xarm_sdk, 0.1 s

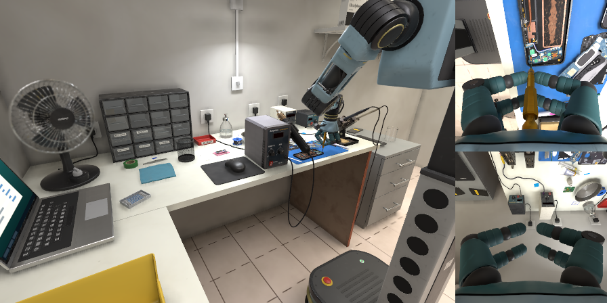R 471 -224 1169, 57 0 -82, 0 100 0, 12, tips 19 -14 109, 19 15 109, -19 14 109, -19 -14 109. L 399 -55 789, 0 0 -100, 100 -6 0, 4, tips 19 10 109, 19 -11 109, -19 -5 108, -19 6 107. Base. Camera -335 847 1214, 83 -41 -39, -45 -89 -2
right.set_servo_cartesian([471.1, -223.6, 1168.9, -179.9, 35.0, 180.0])
right.set_gripper_position(95)
right.move_thumb(18.6, -14.0, 109.4)
right.move_index(18.6, 14.6, 109.4)
right.move_middle(-18.6, 14.0, 109.2)
right.move_ring(-18.6, -14.4, 109.3)
left.set_servo_cartesian([398.9, -55.3, 788.9, -180.0, 0.0, 86.8])
left.set_gripper_position(32)
left.move_thumb(18.6, 9.8, 108.9)
left.move_index(18.6, -10.7, 108.9)
left.move_middle(-18.6, -5.5, 107.7)
left.move_ring(-18.6, 5.8, 107.4)
base.move(0.0, 0.0, 0.0)

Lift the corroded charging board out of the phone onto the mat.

right.set_servo_cartesian([471.3, -223.7, 1168.8, -179.8, 35.0, 180.0])
right.set_gripper_position(96)
right.move_thumb(18.6, -14.8, 108.8)
right.move_index(18.6, 15.0, 110.0)
right.move_middle(-18.6, 13.8, 108.6)
right.move_ring(-18.6, -13.8, 108.6)
left.set_servo_cartesian([398.7, -55.1, 787.4, -180.0, 0.1, 87.0])
left.set_gripper_position(0)
left.move_thumb(18.5, 5.0, 105.9)
left.move_index(18.6, -2.9, 103.8)
left.move_middle(-18.6, 0.2, 103.8)
left.move_ring(-18.6, 0.1, 103.6)
base.move(-0.1, 0.0, 0.0)
